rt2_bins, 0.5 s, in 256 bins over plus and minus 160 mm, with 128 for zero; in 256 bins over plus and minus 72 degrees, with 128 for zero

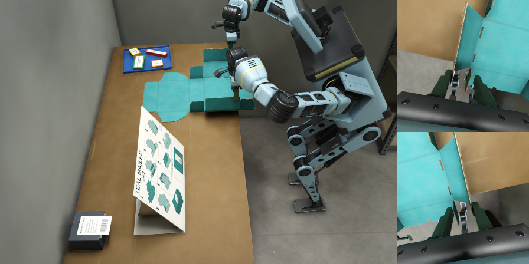R 502 -208 143, 0 0 -100, -1 -100 0, 41. L 505 120 143, -1 -1 -100, -1 -100 1, 47. Base. Camera 658 1433 1323, 1 -68 -74, -100 2 -4

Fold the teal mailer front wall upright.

0 114 161 137 137 122 86 93 158 96 142 128 128 174 46 128 128 128
